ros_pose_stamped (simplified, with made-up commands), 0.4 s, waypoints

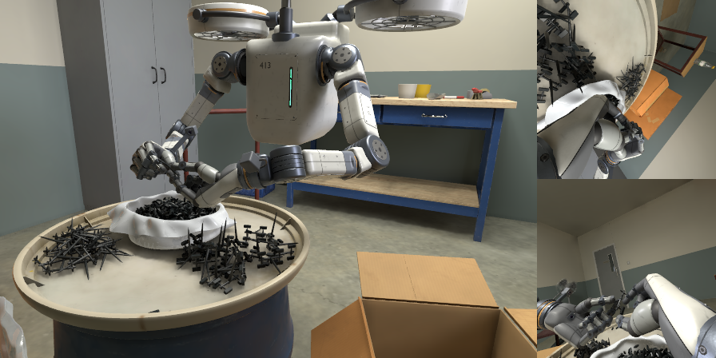R 487 -47 802, 44 85 -29, 77 -19 61, 12, tips 15 28 125, 16 65 126, 6 43 74, -9 40 66, -21 39 60. L 503 -10 812, 4 -94 33, -33 30 90, 0, tips 15 -40 124, 16 -56 126, 6 -44 68, -10 -42 60, -21 -40 55. Camera 999 458 972, -85 -45 -26, -47 88 1
right_pose: {position: {x: 0.4869, y: -0.0468, z: 0.8023}, orientation: {x: -0.504, y: -0.626, z: -0.583, w: 0.118}}
right_gripper: {position: 0.0116}
right_thumb: {thumb_x: 0.0151, thumb_y: 0.0279, thumb_z: 0.1245}
right_index: {index_x: 0.0157, index_y: 0.0655, index_z: 0.1259}
right_middle: {middle_x: 0.0064, middle_y: 0.0434, middle_z: 0.0744}
right_ring: {ring_x: -0.0094, ring_y: 0.0404, ring_z: 0.0657}
right_little: {little_x: -0.0213, little_y: 0.0391, little_z: 0.0598}
left_pose: {position: {x: 0.5032, y: -0.0099, z: 0.8123}, orientation: {x: 0.574, y: -0.081, z: 0.150, w: 0.801}}
left_gripper: {position: 0.0000}
left_thumb: {thumb_x: 0.0151, thumb_y: -0.0398, thumb_z: 0.1239}
left_index: {index_x: 0.0161, index_y: -0.0555, index_z: 0.1255}
left_middle: {middle_x: 0.0064, middle_y: -0.0436, middle_z: 0.0676}
left_ring: {ring_x: -0.0097, ring_y: -0.0416, ring_z: 0.0603}
left_little: {little_x: -0.0212, little_y: -0.0400, little_z: 0.0549}

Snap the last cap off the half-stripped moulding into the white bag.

right_pose: {position: {x: 0.4877, y: -0.0445, z: 0.7999}, orientation: {x: -0.504, y: -0.627, z: -0.583, w: 0.118}}
right_gripper: {position: 0.0123}
right_thumb: {thumb_x: 0.0151, thumb_y: 0.0274, thumb_z: 0.1248}
right_index: {index_x: 0.0155, index_y: 0.0661, index_z: 0.1260}
right_middle: {middle_x: 0.0057, middle_y: 0.0430, middle_z: 0.0739}
right_ring: {ring_x: -0.0093, ring_y: 0.0404, ring_z: 0.0658}
right_little: {little_x: -0.0214, little_y: 0.0392, little_z: 0.0597}
left_pose: {position: {x: 0.5032, y: -0.0099, z: 0.8124}, orientation: {x: 0.574, y: -0.081, z: 0.150, w: 0.801}}
left_thumb: {thumb_x: 0.0156, thumb_y: -0.0441, thumb_z: 0.1225}
left_index: {index_x: 0.0170, index_y: -0.0512, index_z: 0.1242}
left_middle: {middle_x: 0.0063, middle_y: -0.0435, middle_z: 0.0674}
left_ring: {ring_x: -0.0099, ring_y: -0.0418, ring_z: 0.0594}
left_little: {little_x: -0.0211, little_y: -0.0404, little_z: 0.0545}
